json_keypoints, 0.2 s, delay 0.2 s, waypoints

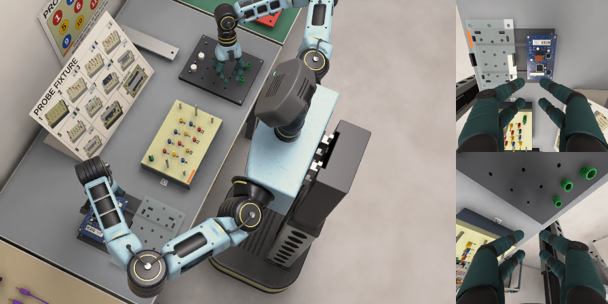R 315 -256 113, -26 34 -90, -78 -63 -1, 23, tips 18 -20 131, 19 19 131, -19 20 131, -19 -19 132. L 461 299 179, 0 0 -100, 100 -2 0, 22, tips 19 19 131, 19 -19 131, -19 -19 131, -19 19 131. Base. Camera 11 568 1672, 12 -34 -93, -91 -42 4
{"right": {"points": [346.7, -297.0, 221.5, 331.9, -243.0, 113.2, 298.8, -270.0, 112.7], "thumb": [18.4, -19.7, 131.3], "index": [18.6, 19.2, 131.3], "middle": [-18.6, 19.8, 131.0], "ring": [-18.6, -19.4, 131.6]}, "left": {"points": [460.9, 298.7, 298.9, 481.9, 298.4, 178.9, 440.0, 299.0, 178.9], "thumb": [18.6, 19.3, 131.4], "index": [18.6, -18.8, 131.2], "middle": [-18.6, -18.8, 131.2], "ring": [-18.6, 18.7, 131.2]}, "base": [0.0, 0.0, 0.000]}

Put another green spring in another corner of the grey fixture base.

{"right": {"points": [318.7, -389.4, 179.0, 303.1, -337.0, 70.0, 270.3, -364.2, 70.0], "thumb": [18.4, -20.2, 130.8], "index": [18.6, 19.5, 131.2], "middle": [-18.6, 19.4, 131.1], "ring": [-18.6, -19.5, 131.6]}, "left": {"points": [460.9, 298.3, 299.0, 481.9, 298.2, 179.0, 440.0, 298.8, 179.0], "thumb": [18.6, 19.3, 131.6], "index": [18.6, -19.1, 131.3], "middle": [-18.6, -19.1, 131.3], "ring": [-18.6, 19.1, 131.3]}, "base": [0.1, -0.2, 0.000]}
